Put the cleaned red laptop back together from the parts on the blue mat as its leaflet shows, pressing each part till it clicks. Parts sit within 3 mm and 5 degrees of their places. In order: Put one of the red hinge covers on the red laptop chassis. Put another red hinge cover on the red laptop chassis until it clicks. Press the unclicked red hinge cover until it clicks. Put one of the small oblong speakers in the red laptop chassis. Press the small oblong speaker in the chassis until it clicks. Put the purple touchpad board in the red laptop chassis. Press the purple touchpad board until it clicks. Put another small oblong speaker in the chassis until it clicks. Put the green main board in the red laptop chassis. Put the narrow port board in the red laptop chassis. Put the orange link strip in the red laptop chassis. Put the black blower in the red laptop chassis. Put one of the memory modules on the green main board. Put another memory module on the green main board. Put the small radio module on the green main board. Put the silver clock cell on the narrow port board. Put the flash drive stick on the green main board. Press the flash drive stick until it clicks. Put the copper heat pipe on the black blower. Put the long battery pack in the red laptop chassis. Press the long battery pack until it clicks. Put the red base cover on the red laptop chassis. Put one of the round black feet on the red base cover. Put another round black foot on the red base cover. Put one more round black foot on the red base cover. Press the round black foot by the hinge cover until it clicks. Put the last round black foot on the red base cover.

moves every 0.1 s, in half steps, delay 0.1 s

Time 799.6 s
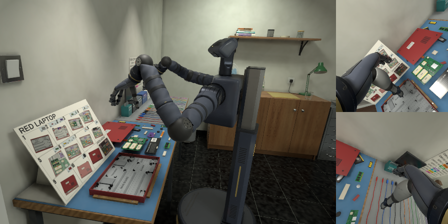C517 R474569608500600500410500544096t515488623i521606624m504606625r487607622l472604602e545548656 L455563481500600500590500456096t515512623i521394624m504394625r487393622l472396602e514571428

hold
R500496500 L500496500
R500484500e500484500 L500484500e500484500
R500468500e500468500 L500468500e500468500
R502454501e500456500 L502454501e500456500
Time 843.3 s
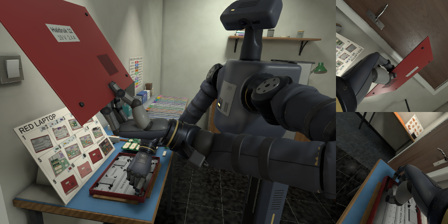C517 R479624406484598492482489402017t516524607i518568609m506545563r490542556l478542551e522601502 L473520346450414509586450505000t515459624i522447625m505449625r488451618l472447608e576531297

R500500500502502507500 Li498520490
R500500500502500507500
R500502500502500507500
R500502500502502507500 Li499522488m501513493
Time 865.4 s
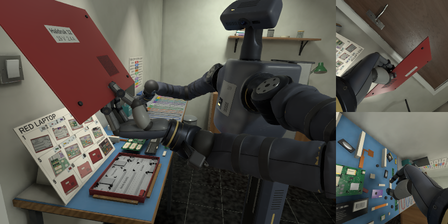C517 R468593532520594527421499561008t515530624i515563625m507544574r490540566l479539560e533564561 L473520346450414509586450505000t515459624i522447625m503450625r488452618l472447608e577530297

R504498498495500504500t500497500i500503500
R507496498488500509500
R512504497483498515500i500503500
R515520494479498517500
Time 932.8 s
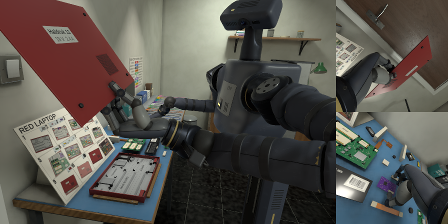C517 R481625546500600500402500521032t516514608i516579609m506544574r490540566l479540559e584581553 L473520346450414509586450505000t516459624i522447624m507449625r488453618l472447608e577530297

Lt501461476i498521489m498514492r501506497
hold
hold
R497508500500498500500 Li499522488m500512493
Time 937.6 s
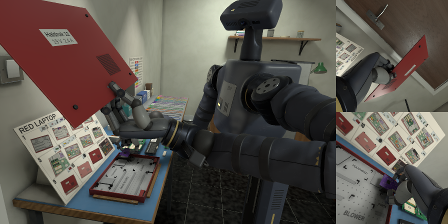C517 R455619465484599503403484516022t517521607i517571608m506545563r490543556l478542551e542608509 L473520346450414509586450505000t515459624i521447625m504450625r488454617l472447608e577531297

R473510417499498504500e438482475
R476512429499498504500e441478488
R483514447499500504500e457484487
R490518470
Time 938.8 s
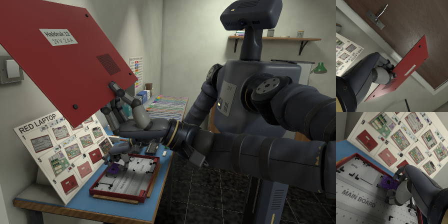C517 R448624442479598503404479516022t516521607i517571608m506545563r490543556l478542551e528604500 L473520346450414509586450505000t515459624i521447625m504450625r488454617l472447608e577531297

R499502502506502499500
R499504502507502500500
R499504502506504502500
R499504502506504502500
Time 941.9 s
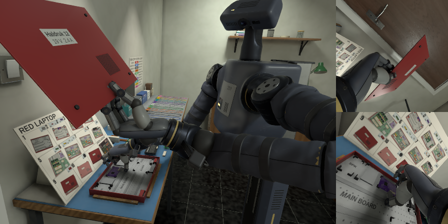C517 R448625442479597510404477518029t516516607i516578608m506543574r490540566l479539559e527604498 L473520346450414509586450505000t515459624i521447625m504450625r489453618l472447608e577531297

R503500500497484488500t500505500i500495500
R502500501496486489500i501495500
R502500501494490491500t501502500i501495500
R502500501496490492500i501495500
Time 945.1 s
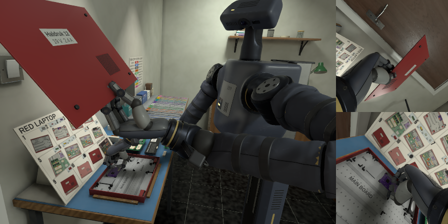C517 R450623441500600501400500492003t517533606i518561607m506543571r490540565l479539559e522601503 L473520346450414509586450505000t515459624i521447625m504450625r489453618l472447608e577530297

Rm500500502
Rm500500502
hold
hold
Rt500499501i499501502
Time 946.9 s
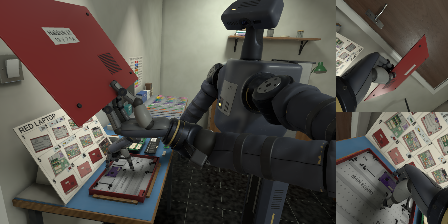C517 R451621441500600501400500492056t515495624i516589627m506543574r490540566l479539560e521600503 L473519346450414509586450505000t515459624i521447625m504450625r489453618l472447608e577530297

R492430517497506500500t500512500i499491499
R493420530497510500500t500511500i500489500
R488416546497512500500t500511500i500488500e467476513
R479424560494516501500t500510500i500489500e470476523
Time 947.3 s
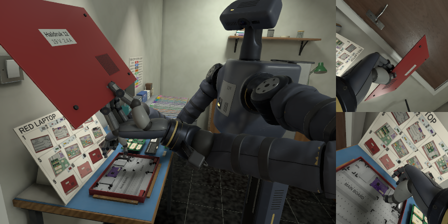C517 R448605446500600499400500498036t515511625i515581625m506543574r490541566l479539560e515596504 L473520346450414509586450505000t515459624i521447625m504450625r489453618l472447608e577530297

R474438573493522500500t500508500i500495500
R472450582493526500500t500501499i500496499
R470460588492526501500t501516497i502481496m500500498r500500498l500500498
R470474593490526503500t500501500i500497500m499500500r499500500l501500500 Lt498460475i498521489r500502499
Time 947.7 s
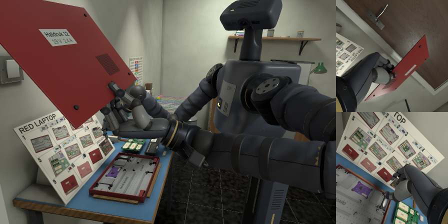C517 R442593460499600494401500513024t515519624i515574625m506543574r490541566l479539560e512593508 L473520346450414509586450505000t515459624i521447625m504450625r489453618l472447608e577531297

R470488595490528503500t501515497i501487497m500500498r500500499l500500499
R469502597492530504500t500494501i499509502m500500501r500500501l500500501
R467512596492528504500 Li497519491m501512493
R470522593492528504500t499492502i499510502
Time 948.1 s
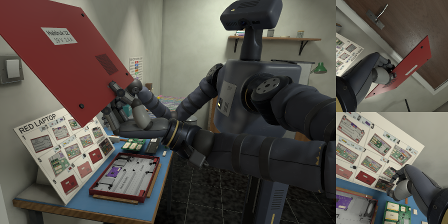C517 R434590483494599486407500536012t516527623i516566625m506543573r490540565l478539559e514591516 L473520346450414509586450505000t515459624i523447625m504450625r488452619l472447608e577531297

R472534587494528505500
R474550581495524504500e528508526 Lt499460475m496510495r500503498
R477562573495522504500
R481572561496518505500 Li497519490m498512493
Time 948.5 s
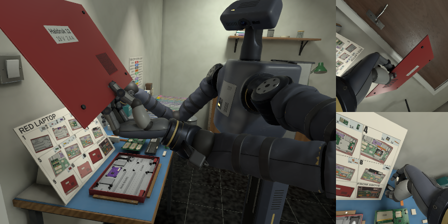C517 R427597499490598483414500551021t515521625i515572626m506543574r490540566l478539560e518592521 L473520346450414509586450505000t515459624i522447625m507449625r488452619l472447608e577531297

R486580545496514505500 Lm501513492
R491576528498510503500
R496566515 Li497518491m498512494
R498552506502502501500
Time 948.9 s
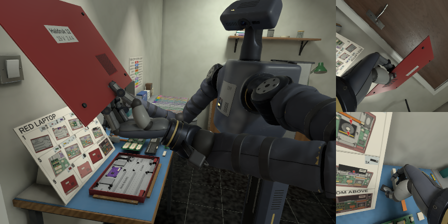C517 R423616510486597481421500561021t515521625i515572626m506543574r490540566l478539560e525597522 L473520346450414509586450505000t515459624i523447624m508449625r488452619l472447608e577531297

R499536502
R500520500 Li498521489m504513492
hold
hold
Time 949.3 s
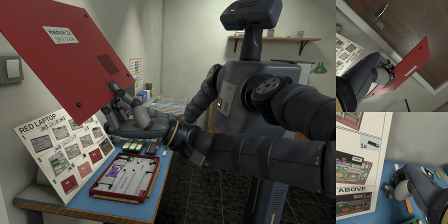C517 R423622511485597482421500561021t515521625i515572626m506543574r490540566l478539560e526598521 L473520346450414509586450505000t514459623i521447625m502450625r488452618l472447608e577531297

hold
hold
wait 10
R500510500499502502500
R501520498497502500500
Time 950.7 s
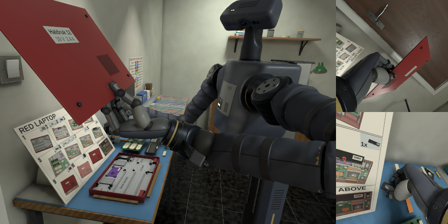C517 R423623511485597482421499561021t515521625i515572626m506543574r490540566l478539560e527598521 L473520346450414509586450505000t514459624i521447625m502450625r488452618l472447608e577531297

R501522498498502499500
R500518500
hold
hold
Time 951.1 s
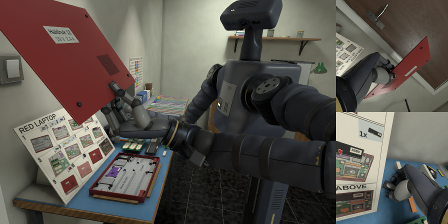C517 R423627510485597481422500562021t515521625i515572626m506543574r490540566l478539560e527599520 L473520346450414509586450505000t514459624i521447625m502450625r488452618l472447608e577531297

hold
R502504501
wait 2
R500504500t500507500i500494500
hold
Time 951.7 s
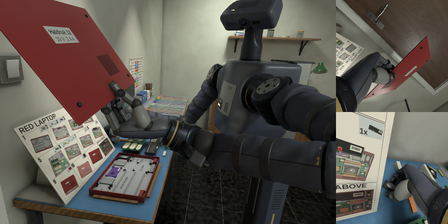C517 R423627510485597481422500562020t515522625i515571626m506543574r490540566l478539560e527599520 L473520346450414509586450505000t514459624i521447625m502450625r488452618l472447608e577531297

Rt500507500i500494500
Rt500506500i500494500
Rt500506500i500494500
Rt500503499i500497499
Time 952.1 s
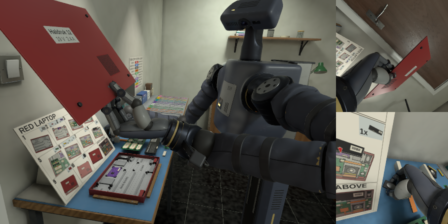C517 R423627510485597481422500562012t515527625i515566626m506543574r490541566l478539560e527599520 L473520346450414509586450505000t514459624i521447625m502450625r488452618l472447608e577531297

Rt500508497i501493497m500500499r500500499l501500499
Rt501513496i502488496m500500497r500500497l501500497
Rt501515496i502487496
Rm500500497r500500497l501500497
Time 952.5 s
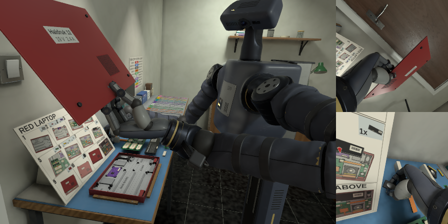C517 R423627510485597481422500562010t515528624i516564625m506544572r490541564l479539557e527599520 L473520346450414509586450505000t514459624i521447625m502450625r488452618l472447608e577531297

Rm500500497r500500497l501500497
Rm500500497r500500497 Lm503514492r501502499
Rt501513496m500500497r500500497l500500498
R502496501m500500497r500500497l500500498
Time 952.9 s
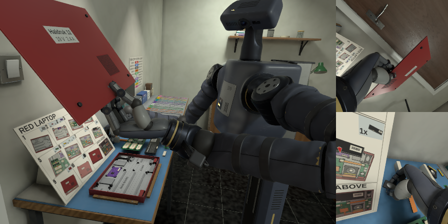C517 R423627510485597481422500562010t515529624i516564625m506544569r490540561l479539555e527599520 L473520346450414509586450505000t514459624i521447625m503449625r488452618l472447608e577531297

R502484501 Lm501513492
R500462503t500511497i501490497m500500497r500501497l500501498
R500440503500502500500t500507498i500493498m500500497 Lm500512493r500503498
R505422506500508500500t500506499i500495499m500501498r499501499e479484511 Lm498510495
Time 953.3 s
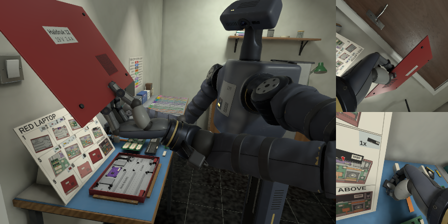C517 R423619510485597481422500563011t515528624i515565625m506544565r490541557l479540552e526598520 L473520346450414509586450505000t515459624i521447624m508449625r488452618l472447608e577531297

R509406514500516500500m500501500r499501500l500501500e474480511
R517402523500526500500t500507499i501494499m500500501r500501501l500501501e469480504
R524406534500540500500t500508498i501492498m500500501e468480499 Lm500512493r501502499
R530424540500550500500t501509498i502490498m500500499r500501499l500501500
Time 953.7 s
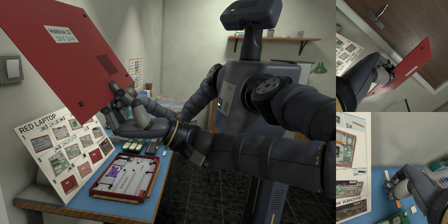C517 R427599516481597484437500577011t515529624i515566625m506544565r490542558l478541553e520593522 L473520346450414509586450505000t514459624i521447625m506449625r488451618l472447608e577531297

R533448545498556499500t501510497i502489497l500500499
R535478550500558497500t501512497i502487497 Lt501460475i498520490m496510495
R534504551501560498500t501513496i501487496m500501499l500500499
R534532548501560498500r500501499 Lm498512494r500504498
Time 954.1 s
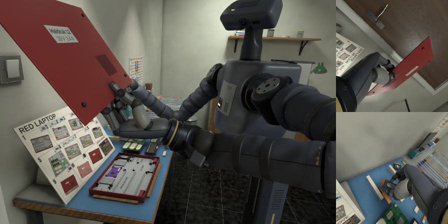C517 R433593527476597494475500597011t515529624i515565626m506545563r490542557l478541552e516592519 L473520346450414509586450505000t514459623i521447625m504448625r488451618l472447608e577530297

R533560545500556497500i502487496 Lt501461476m501514493
R528582539500548497500e523520487
R521592529500536500500e527522488
R513590520502522501500t501511497i502489497e527522488
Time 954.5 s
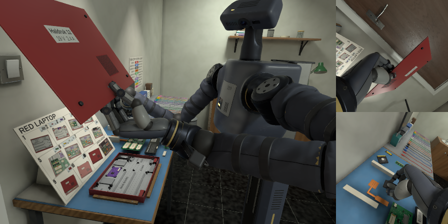C517 R439609536476597502511501599011t515529624i515565625m507545563r490543556l478542551e521596516 L473520346450414509586450505000t514459624i521447625m504449625r488452618l472447608e577530297

R507578510501512498500t501507498i501493498
R503558502t501508498i501492498
R501540498t501507498i501493498
R503524500t501506499i501494499m500499502r500499501l501500501
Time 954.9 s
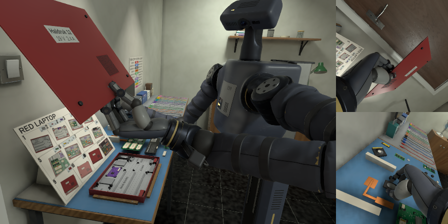C517 R440622537477597504516500599011t515528624i515565625m507545563r490543556l478542551e524599514 L473520346450414509586450505000t514459624i521447625m503449625r488452618l472447608e577531297

Rr500499502l501499501
Rm500499502l501499502
Rm500500502
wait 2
R498504499504500501500
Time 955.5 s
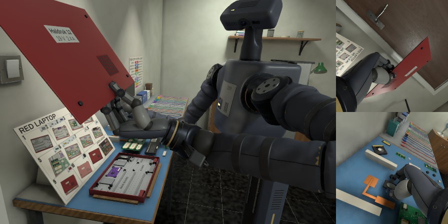C517 R440624537477597504516500599011t515528624i516565626m507544566r490542558l479541553e525600514 L473520346450414509586450505000t514459624i521447625m503449625r488452618l472447608e577531297

R497508498509498502500 Lt502461476m502514492r501502499
R497512498507496500500
R498514499506498499500
R500510500
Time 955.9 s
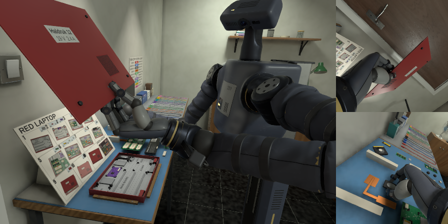C517 R439625537476597507515496599011t515528624i516565626m507544566r490542558l479541553e526600514 L473520346450414509586450505000t514459624i521447625m503449625r488451618l472447608e577531297

hold
hold
Rt500504499i500495498
Rt500501500i500498500
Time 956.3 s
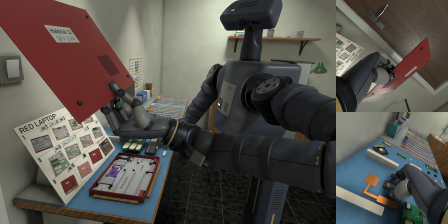C517 R439626537476597509515494599011t515528624i516565626m507544566r490542558l479541553e526600514 L473520346450414509586450505000t514459624i521447625m502449625r488451618l472447608e577531297

Rt500499500i500501500
Rt500498500i500502500
Rt500497500i500503500
Rt500496500i500504500 Li498521489m503515491
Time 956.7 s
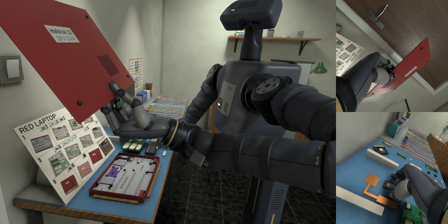C517 R439626537476597509515495599015t515526624i515567626m507544566r490542558l479541553e526600514 L473520346450414509586450505000t514459624i521447625m502449625r488451618l472447608e577531297

Rt500497500i500504500m500500502r500500502l500500502
Ri500502500m500499505l500500503
Rm500500505
R502490501m500500505r500500502 Li497520490m502514492
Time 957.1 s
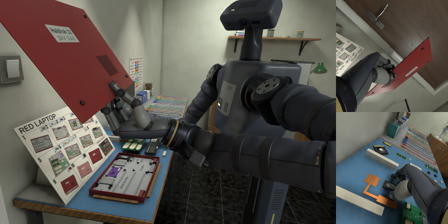C517 R439626537476597509515495599019t515523624i515571626m507544570r490542560l478541556e526600514 L473520346450414509586450505000t514459624i522447625m503449625r488451618l472447608e577531297

R502482501m500500502r500497504l500500502
Rm500500502
R500496500m500500502r500498503l500500502
Rr500500502
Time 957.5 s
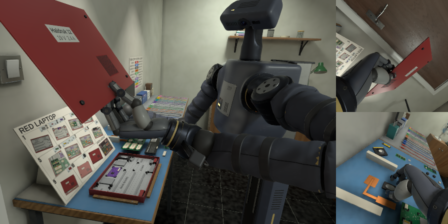C517 R440624537476597509515495599019t515523624i515571626m507544574r490539565l478541558e526600514 L473520346450414509586450505000t514459624i522447625m503449625r488451618l472447608e577531297

Rl500499501
R500496500t500499500i500501500r500501501l501498502
R500482500
R500466500
R500466500
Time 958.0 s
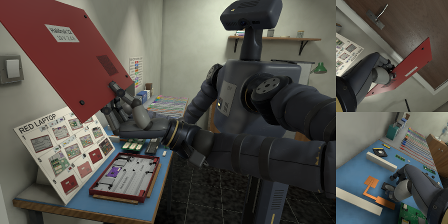C517 R439620537476597509515495599020t515522624i515572626m507544574r490540566l479539560e524599514 L473520346450414509586450505000t514459624i522447625m503449625r488451618l472447608e577531297

R500474500
R502486501
hold
Lt503461476m502515491
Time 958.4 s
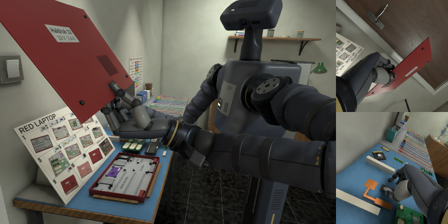C517 R440617537476597509515495599020t515522624i515572626m507544574r490540566l479539560e523599514 L473520346450414509586450505000t514459624i522447625m503449625r488451618l472447608e577531297

R500500500
hold
Rt500496501i499505501 Lm501513492
Rt500486501i499516501
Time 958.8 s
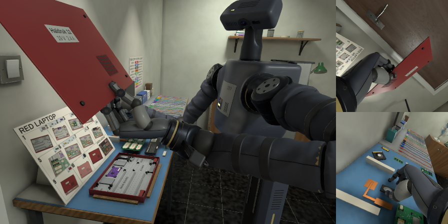C517 R440617537476597509515495599021t515522624i515572626m507544574r490540566l479539560e523599514 L473520346450414509586450505000t515459624i522447625m505449625r488451618l472447608e577531297

Rt500475500i500526499
Rt500471498i500527497 Li497521489m503515490
Rt500479497i501518497
hold
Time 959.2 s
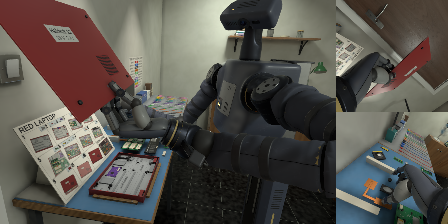C517 R440617537476597509515495599067t515491624i515604624m507544574r490540566l479539560e523599514 L473520346450414509586450505000t515459624i522447625m504449625r488452618l472447608e577531297

Lm501513492
hold
hold
hold
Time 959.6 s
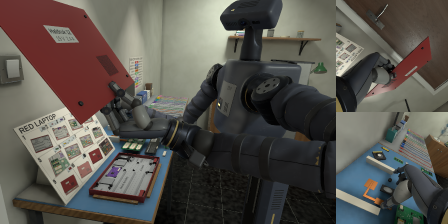C517 R439617537476597509515495599071t515488623i515606624m507544574r490540566l479539560e523599514 L473520346450414509586450505000t515459624i522447625m504449625r488451618l472447608e577531297

R500496500500488500500t500514502i499492502
R502494501498476499500t500517500i499489502e521500526
R503496502500464497500t500516496i500488501
R500498503501452496500t500512489i500489495
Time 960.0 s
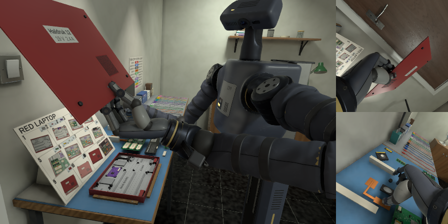C517 R440616537476597505498495600049t515505623i515594626m507544574r490540566l479539560e527599519 L473520346450414509586450505000t515459624i522447625m504449625r488451618l472447608e577530297

R500498503499446494500t501511484i500490491
R500496503499444494500t501510487i501488483
R500498503500442497500i502489487
R500498503500442497500i501490492e542484554
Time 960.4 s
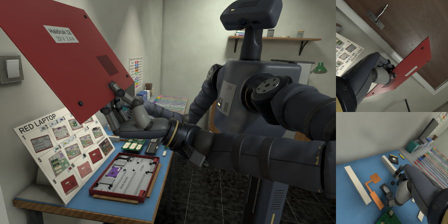C517 R440616537480598497461495592030t516516608i516580612m507544574r490540566l479539560e533598526 L473520346450414509586450505000t515459624i522447625m504449625r488451618l472447608e577530297

R500500503502442497500t500504500i500497498
R500500503502442497500t500502500i500499499
R499500502502442497500t501504499i501496498m500500499r500500499l500500499
R499500502502442497500t500501500i500498500m499500500r499500500
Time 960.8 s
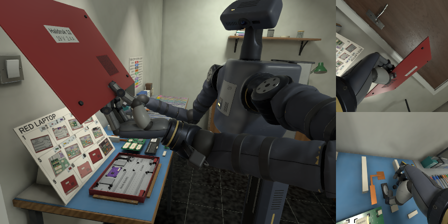C517 R440616537486599490425496566024t516520607i516574607m507544574r490540566l479539560e541594538 L473520346450414509586450505000t515459624i522447625m504449625r488451618l472447608e577530297

R500500503502442497500t500502499i500496499m500500499
R500502503502444497500t500507498i501492498m500500497r500500498l500500498
R499502502504444498500t500501500i500499500m500500501r501500500l500501500
R500502500504442498500t500498501i499504502r500500501l500500501
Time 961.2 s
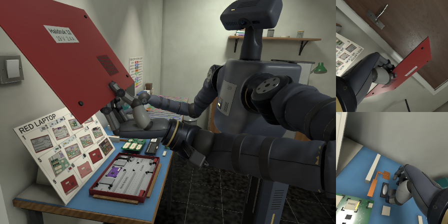C517 R440616537493599489404496528015t516525605i518567606m506544572r490540565l479539558e544587548 L473520346450414509586450505000t515459624i522447625m504449625r488451618l472447608e577530297

R500502500504442498500i499506502m500500502
R500504500504442498500
R499504502503442500500
R499504502504442501500
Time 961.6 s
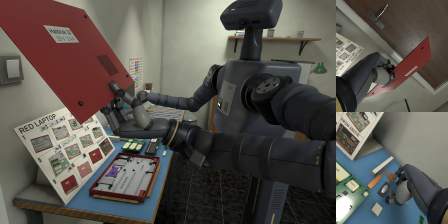C517 R440617537500600491403498478021t516522606i517572608m506544574r490540566l478539560e542578555 L473520346450414509586450505000t515459624i522447625m504449625r488451618l472447608e577530297

R500504500504442501500
R501504498504442501500
R500504500504442501500
R500506500506442502500
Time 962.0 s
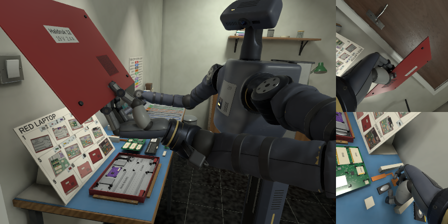C517 R440617537502600494418498442021t516522606i517572608m506544574r490540566l478539560e537576555 L473520346450414509586450505000t515459624i522447625m504449625r488451618l472447608e577530297

R501508498505442504500
R503510500503442502500
R502510501503444502500
R500512500505446504500
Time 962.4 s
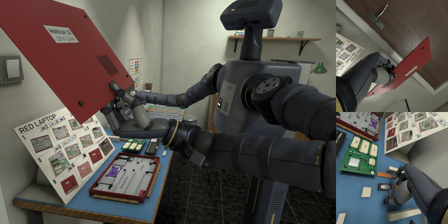C517 R440620537501600498456499410021t516522606i517572608m506544574r490540566l478539560e525573550 L473520346450414509586450505000t515459624i522447625m504449625r488451618l472447608e577530297

R501516498503454502500
R500518500502464501500
R500522500502478501500
R500522500502490501500
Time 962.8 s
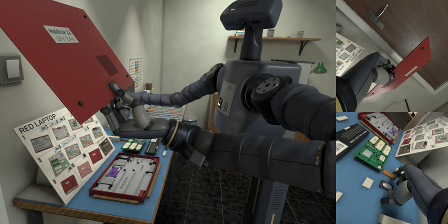C517 R440624537500600500482500402021t516522606i517572608m506544574r490540566l478539560e517572546 L473520346450414509586450505000t515459624i522447625m504449625r488451618l472447608e577530297

R502514501
R502504501
hold
hold
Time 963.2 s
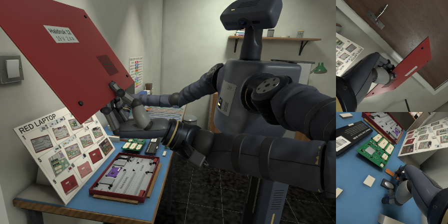C517 R440626537499600500483500401021t516522606i517572608m506544574r490540566l478539560e517572546 L473520346450414509586450505000t515459624i522447625m504449625r488451618l472447608e577530297

hold
R497510500500498500500
R496520499498494499500
R495522496
R498516496
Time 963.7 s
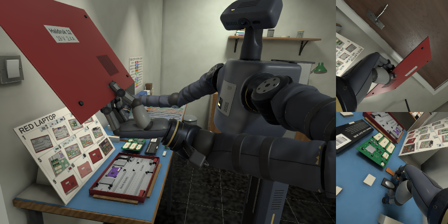C517 R440629537500600499486499401021t516522606i517572608m506544574r490540566l478539560e514572543 L473520346450414509586450505000t515459624i522447625m504449625r488451618l472447608e577530297

R500508500
hold
hold
hold
